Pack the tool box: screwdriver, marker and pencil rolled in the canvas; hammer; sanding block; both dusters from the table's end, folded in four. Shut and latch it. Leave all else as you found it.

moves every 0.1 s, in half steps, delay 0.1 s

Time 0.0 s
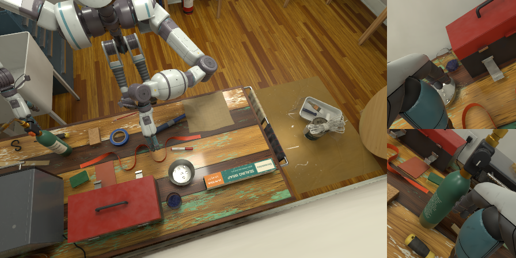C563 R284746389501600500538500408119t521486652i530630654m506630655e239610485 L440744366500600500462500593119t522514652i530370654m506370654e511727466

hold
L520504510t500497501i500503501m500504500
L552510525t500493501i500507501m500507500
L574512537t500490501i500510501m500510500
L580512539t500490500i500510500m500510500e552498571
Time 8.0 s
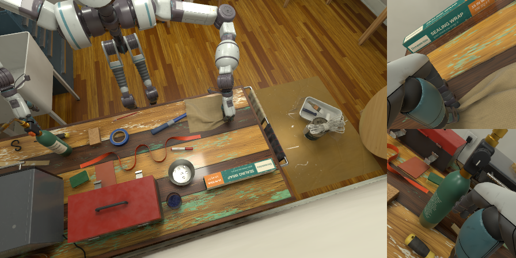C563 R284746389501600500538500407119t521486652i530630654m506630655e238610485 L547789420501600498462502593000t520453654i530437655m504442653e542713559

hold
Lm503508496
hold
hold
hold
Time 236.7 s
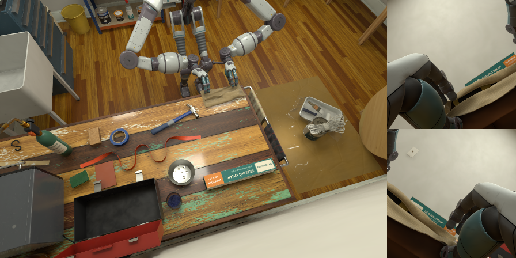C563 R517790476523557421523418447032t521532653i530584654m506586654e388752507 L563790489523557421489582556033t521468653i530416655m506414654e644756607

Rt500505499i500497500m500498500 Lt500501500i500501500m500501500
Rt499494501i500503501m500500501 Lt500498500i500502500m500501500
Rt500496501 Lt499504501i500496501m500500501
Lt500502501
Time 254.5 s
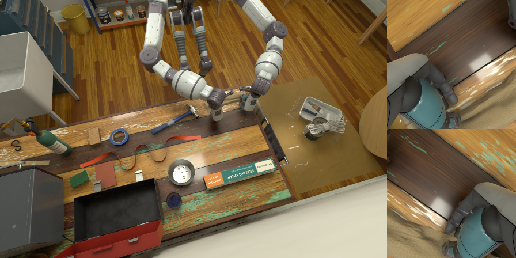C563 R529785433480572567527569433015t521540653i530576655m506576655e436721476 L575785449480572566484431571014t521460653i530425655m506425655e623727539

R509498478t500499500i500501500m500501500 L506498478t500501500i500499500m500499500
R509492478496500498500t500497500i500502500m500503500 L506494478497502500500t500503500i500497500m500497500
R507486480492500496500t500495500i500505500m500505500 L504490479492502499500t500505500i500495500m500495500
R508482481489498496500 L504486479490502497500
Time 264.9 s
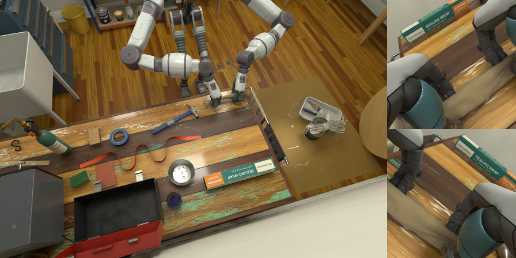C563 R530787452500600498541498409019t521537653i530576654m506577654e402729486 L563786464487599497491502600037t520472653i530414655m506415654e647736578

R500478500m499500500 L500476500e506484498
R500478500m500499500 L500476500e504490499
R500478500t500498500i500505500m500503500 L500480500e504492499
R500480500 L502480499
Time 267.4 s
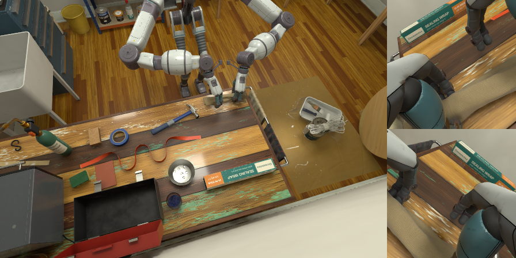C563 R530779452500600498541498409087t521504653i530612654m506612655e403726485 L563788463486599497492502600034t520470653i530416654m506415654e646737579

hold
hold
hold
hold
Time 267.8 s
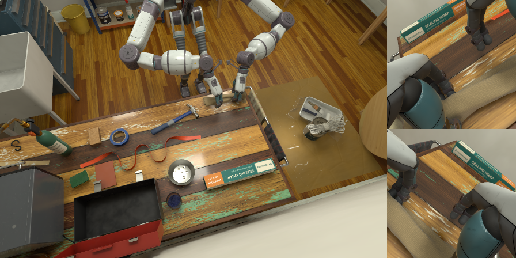C563 R530779452500600498541498409087t521504653i530612654m506612655e403726485 L563788463486599497492502600034t520470653i530416654m506415654e646737579

hold
hold
hold
hold
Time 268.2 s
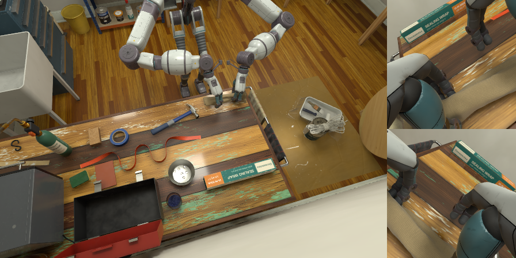C563 R530779452500600498541498409087t521504653i530612654m506612655e403726485 L563788463487599497492502600034t520470653i530416654m506415654e646737579

hold
hold
hold
hold
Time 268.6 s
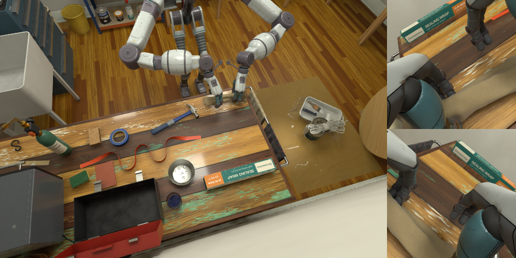C563 R530779452500600498541498409087t521504653i530612654m506612655e403726485 L563788463487599497492502600034t520470653i530416654m506415654e646737578

hold
hold
hold
hold
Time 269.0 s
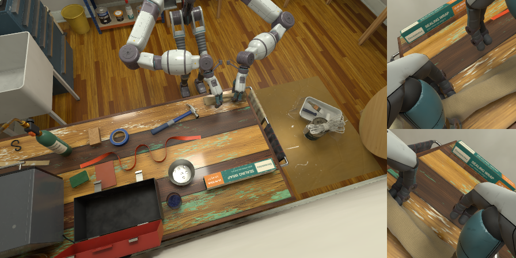C563 R530779452500600498541498409087t521504653i530612654m506612655e403726485 L563788463487599497492502600034t520470653i530416654m506415654e646737578

hold
hold
R485504504500508500500t500499500i500502500m500501500e491496502
R469506509500516500500
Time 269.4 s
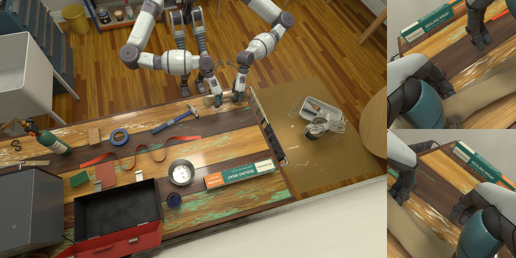C563 R529780452500600498539498408088t521504653i530612654m506612655e402725485 L563788463486599497492502600034t520470653i530416654m506415654e646737579

R463506511500520500500i500501500
R464506512500520500500
R466506511500520500500
R467508510500518500500
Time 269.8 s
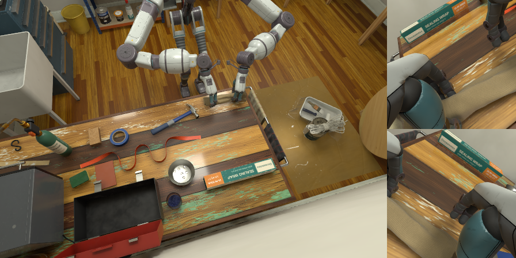C563 R521781455501600498525498403089t521503653i530613654m506613655e398727488 L563788463486599497492502600034t520470653i530416654m506415654e646737578

R479514506501512502500
R491522502
R498526501e500506503
R500528500e500506503
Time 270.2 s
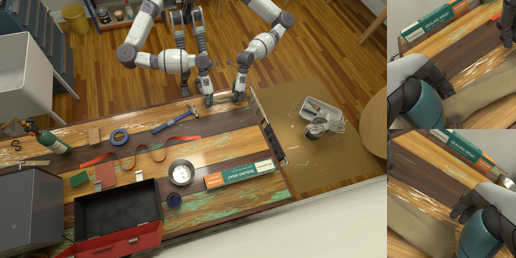C563 R518785456500600499520499402090t521503653i530613654m506613655e396729489 L563788463487599497492502600034t520470653i530416654m506415654e646737579

R500526500e500508503
R498526501e498510504
R498514501
R500504500
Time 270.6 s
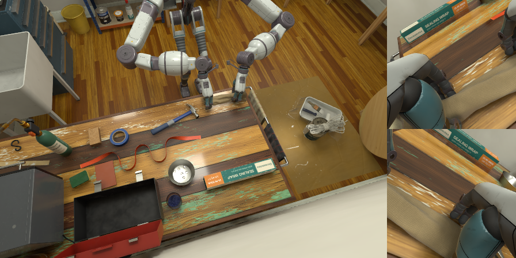C563 R518790456500600499520499402090t521503653i530613654m506613655e396731490 L563788463487599497492502600034t520470653i530416654m506415654e646737579

hold
Rt500503500i500497500m500498500
Rt500506500i500494500m500495500
Rt500509500i500491500m500492500
Rt500511500i500490500m500490500
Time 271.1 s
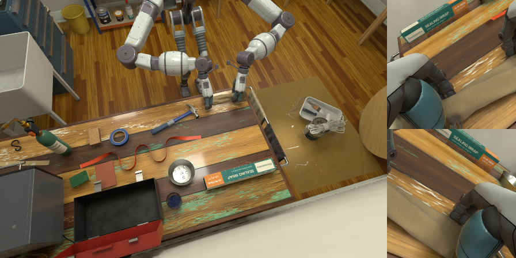C563 R518790456500600499520499402081t521507653i530609654m506609655e397731490 L563788463487599497492502600034t520470653i530416654m506415654e646737579

Rt500511500i500489500m500489500
R498500501t500511500i500490500m500489500
Rt500503500i500495500m500495500
Rt500502500i500497500m500496500
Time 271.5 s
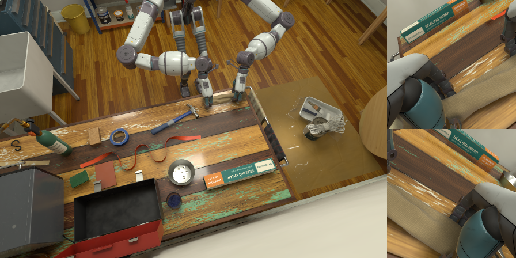C563 R518790456500600499520499402055t521520653i530595654m506596655e396731490 L563788463487599497492502600034t520470653i530416654m506415654e646737579

Rt500502500i500498500
Rt501507499i500495499m500497499
Rt501517498i500489499m500494499
Rt502521496i500486498m500492498
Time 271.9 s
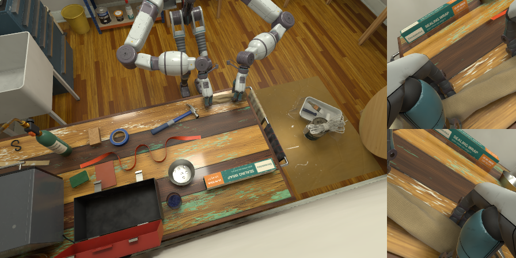C563 R518790456500600499520499402047t522525653i530591654m506592654e396731490 L563788463487599497492502600034t520470653i530416654m506415654e646737579

Rt501512498i500491499m500493499
R501500502t500503500m500495500
Rt499496502i500500501
Rt499495502m500498501
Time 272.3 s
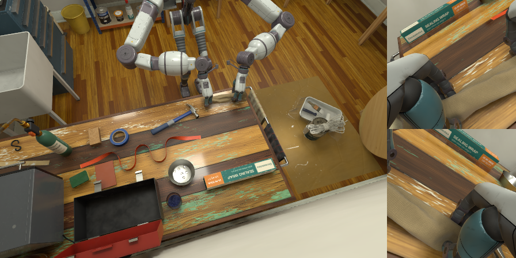C563 R518790456500600499520499402023t523539651i530580653m506584653e396731490 L563788463487599497492502600034t520470653i530416654m506415654e646737579

R498500501t499499500i500499500m500497500
Rt500509498i500493499m500494499
Rt501518495i500487497m500492498
Rm500493498
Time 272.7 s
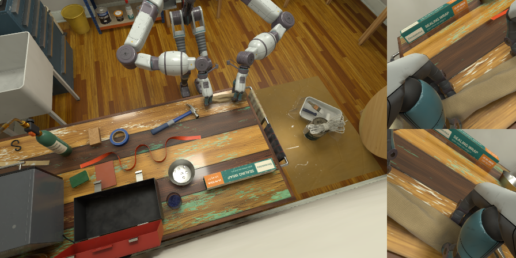C563 R518790456500600499520499402016t522542651i530576653m506579653e396731490 L563788463487599497492502600034t520470653i530416654m506415654e646737579

Rt501511497i500492498m500494499
Rt501508498i500493498
Rt501509498i499492498m500496500
Rt501510497i499491497m500496499
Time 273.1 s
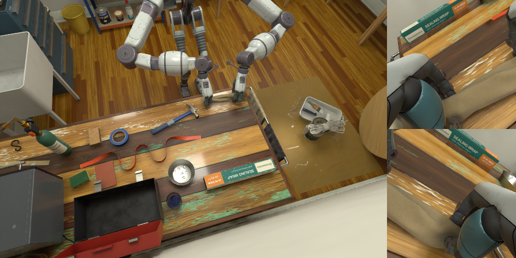C563 R518790456500600499520499402003t523549649i530571652m506573652e396731490 L563788463487599497492502600034t520470653i530416654m506415654e646737579

Rt501511496i500490497m500495499
Rt501512496i500489497
hold
Rt501513496i499489496m501496499
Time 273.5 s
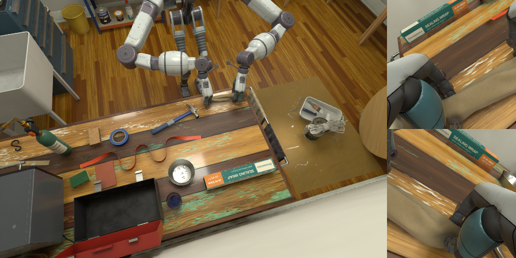C563 R518790456500600499520499402001t522549650i530571653m506570652e396731490 L563788463487599497492502600034t520470653i530416654m506415654e646737579

Ri500488496m501495499
Rt501514496
Rt501514495i500487496m500495498
Rt501515495m500494498
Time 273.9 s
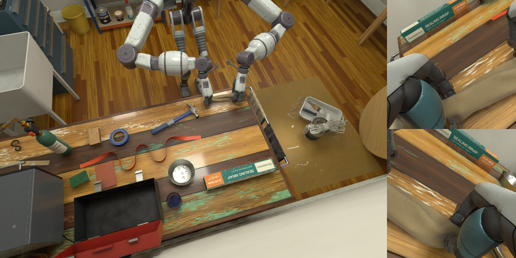C563 R518790456500600498520498402001t522549651i530571654m506570653e396731490 L563788463487599497492502600034t520470653i530416654m506415654e646737579

Ri499487495
Rt501516494i499486495
R500496500 L500498500
R500490500 L500494500
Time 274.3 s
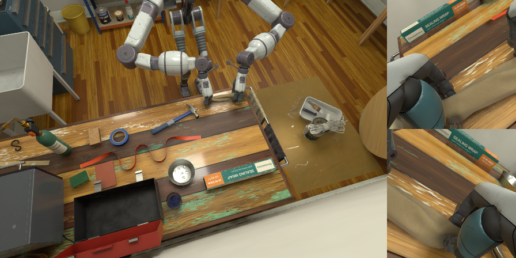C563 R518790456500600499520499402001t522549651i530570654m506569653e396730490 L563788463487599497492502600034t520470653i530416654m506415654e646737579

R500482500m500494498 L500486500
R500478500t501517494 L500480500
R500476500i499486495 L500478500
R500476500 L500480500
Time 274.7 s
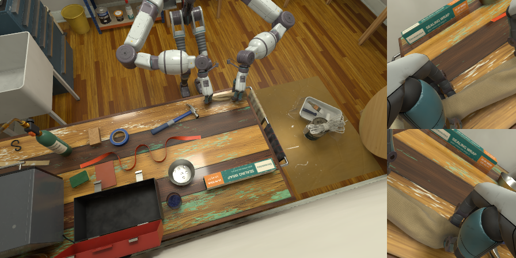C563 R518786456500600498520498402000t522548651i530570654m506568654e396729489 L563784463487599497492502600034t520470653i530416654m506415654e647735578

R500476500t502518493i499485494m501494497 L500480500e506486498
R502476499 L500480500e506486498
R502476499 L500478500e506488498
R501478502e498486494 L500480500
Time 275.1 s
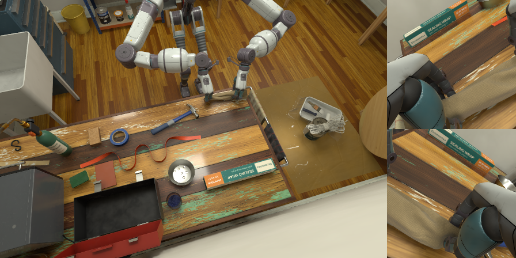C563 R518780456500600498520498402000t522548651i529570654m506568653e396727489 L563780463487599496492502600034t520470653i530416654m506415654e648733577

R501484502 L500486500
R500494500
hold
hold
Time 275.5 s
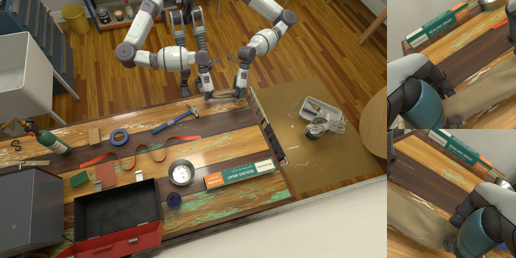C563 R518778456500600498520499402000t522548651i529570654m506568653e396726488 L563778464487599497492502600034t520470653i530416654m506415654e648732577

hold
hold
hold
hold
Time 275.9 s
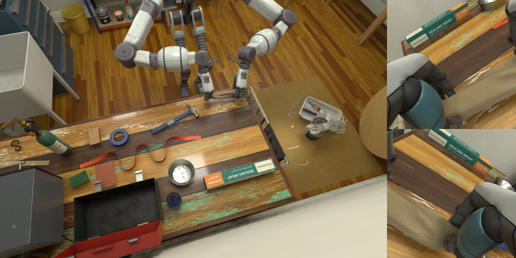C563 R518778456500600499520499402000t522548651i529570654m506568653e396726488 L563778464487599497492502600034t520470653i530416654m506415654e648732577

hold
hold
hold
hold
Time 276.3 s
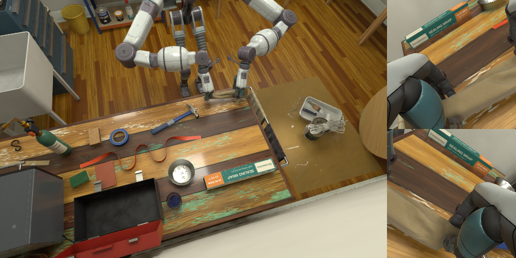C563 R518778456500600499520499402000t522548651i529570654m506568653e396726488 L563778463487599497492502600034t520470653i530416654m506415654e648732577

R500480493499498498500 L499482496498498501500
R499462486499496498500 L498466491
R499456483500496500500 L498458491500496500500
R500456480500494500500e497472492 L497458490502494499500
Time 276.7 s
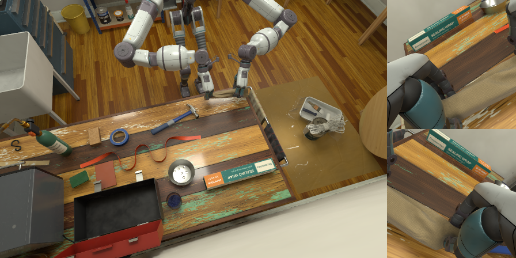C563 R518772454500600498522498402000t522548651i529570654m506568653e396723487 L563772462486599496490503599034t520470653i530416654m506415654e648731575

R500450470500492500500e494466492 L497450482500492500500
R500442460500490500500e494464492 L495442474500492500500
R499440456502490499500e495466494 L495440471500490500500
R499438453502490499500e495466494 L494438469500490500500
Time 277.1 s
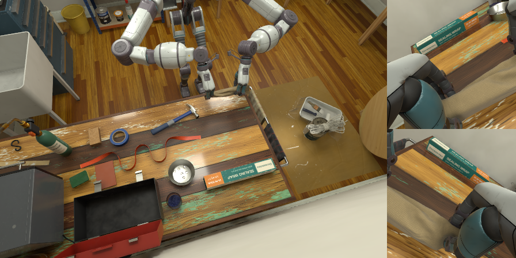C563 R518760446501600498529498404000t522548651i529570654m506568653e395715486 L562760457486599495483503599034t520470653i530416654m506415654e646727568

R498438454500490500500 L494438469500490500500
R498440454500490500500 L493440470499490498500
R498452451499490498500 L493452470499488498500
R498466451499488498500 L494466469500488500500e481480462
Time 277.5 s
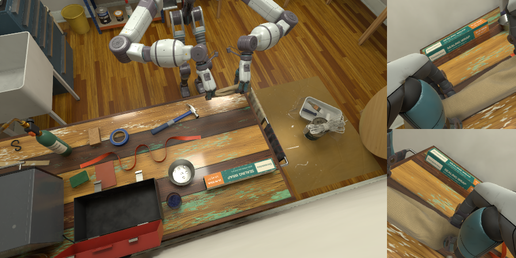C563 R518748436501600499536499407000t523548651i529570654m506567653e395709484 L561748451487599494475503597034t520470653i530416654m506415654e642723559

R498472451500488500500 L493472468500488500500
R498472454500490500500 L493474470500490500500
R498484471499494498500 L494484482500494500500
hold
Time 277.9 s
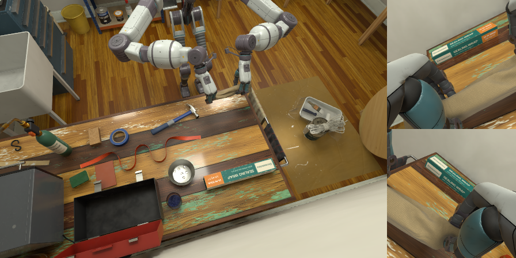C563 R517742426501600499543499410000t523548651i529570654m506567653e395707484 L559743445487599493468502595034t520470653i530416654m506415654e638720553

L500498500499500498500
hold
hold
hold
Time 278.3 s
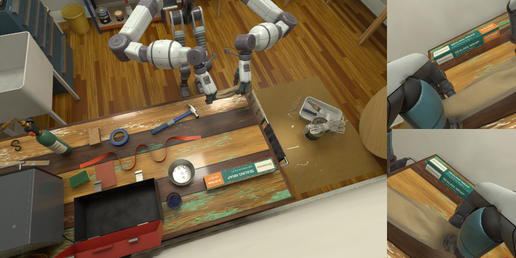C563 R517742427501600498543498410000t523548651i529570654m506567653e395707484 L559743445488599493468503595034t520470653i530416654m506415654e638720553

hold
hold
hold
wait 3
B502499499
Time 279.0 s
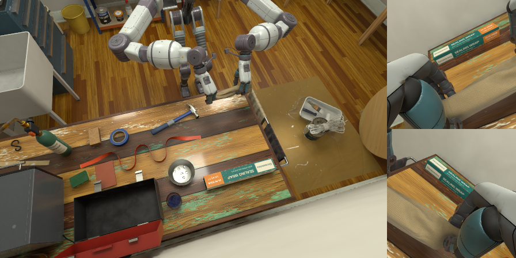C563 R517742426501600498543498410000t523548651i529570654m506567653e395707484 L559743445488599493468503595034t520470653i530416654m506415654e638720553

B503499498
B505498497
B506497497
B507497497
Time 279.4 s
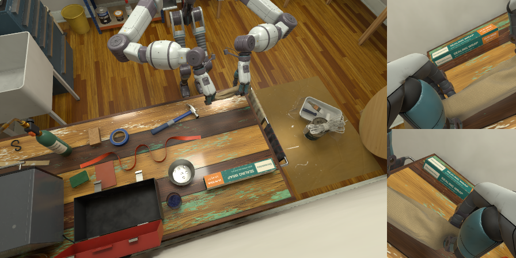C563 R516742424501600498542498409000t523548651i529570654m506567653e394707482 L558743442488599493469503595034t520470653i530416654m506415654e637720549

B508497496
B509496495
L500500500 B509496495
B509496495
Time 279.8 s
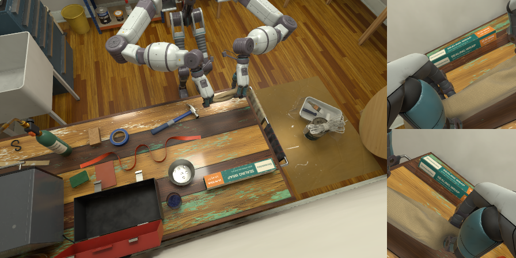C563 R512742420501600498541498409000t523548651i529570654m506567653e391707480 L555743437488599493470503595034t520470653i530416654m506415654e636720543

B509496495
B509495496
B508496496
B507497496
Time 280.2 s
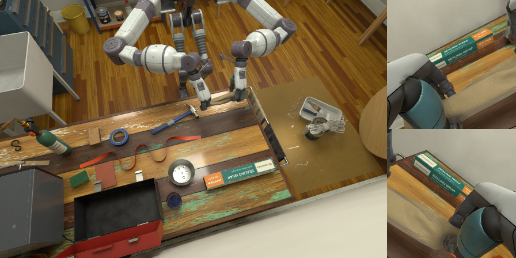C563 R509742415501600498540498408000t523548651i529570654m506567653e389707477 L551743432488599493471503596034t520470653i530416654m506415654e634720537

B507497496
B506497497
B504498498
B502499499
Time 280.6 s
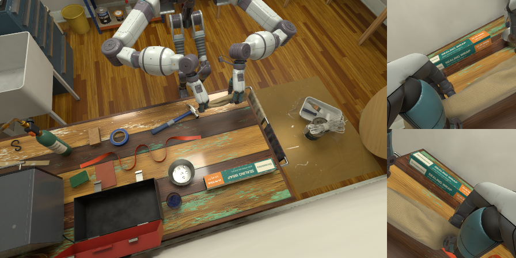C563 R507743412501600498539498408000t523548651i529570654m506567653e387707475 L549743428488599493472503596034t521470653i530416654m506415654e633720533

hold
B501500500
B502499499
B503498498
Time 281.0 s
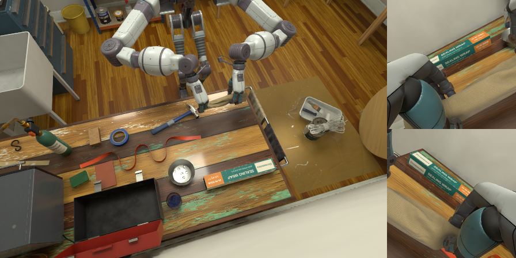C563 R506742412501600498539498408000t523548651i529570654m506567653e387707475 L549743428488599493472503596034t521470653i530416654m506415654e633720532

B505498497
B506497497
B507497496
B508497496
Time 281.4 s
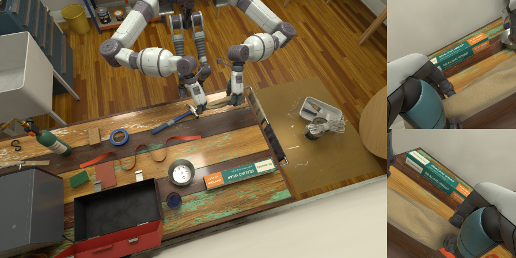C563 R504742409501600498538498407000t523548651i529570654m506567653e385707473 L547743425488599493473503596034t521470653i530416654m506415654e631720528

B509496496
B509496496
B509496495
B509496495
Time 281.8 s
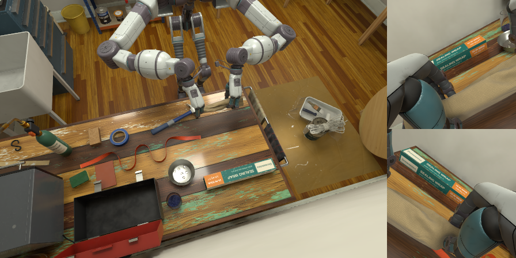C563 R500743405501600498536498407000t523548651i529570654m506567653e382707470 L543743420488599494475503597034t521470653i530416654m506415654e629720522

B509496495
B508496496
B508496496
B507497497
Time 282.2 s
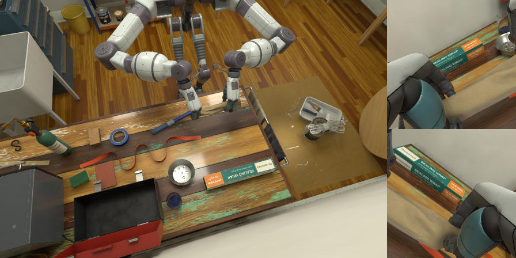C563 R497742400501600498535498406000t523548651i529570654m506567653e379707468 L540743415488599494476503597034t521470653i530416654m506415654e627720516

B505498497
B504498498
hold
hold
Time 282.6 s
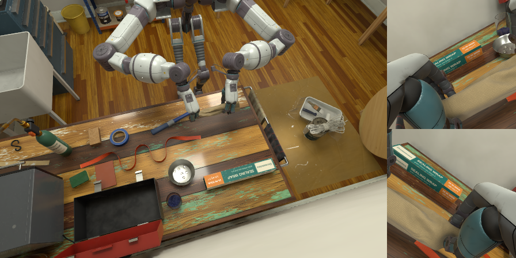C563 R495742398501600498535498406000t523548651i529570654m506567653e378707466 L539743413488599494476503597034t521470653i530416654m506415654e626720513

B501500499
B502499498
B504498498
B505498498
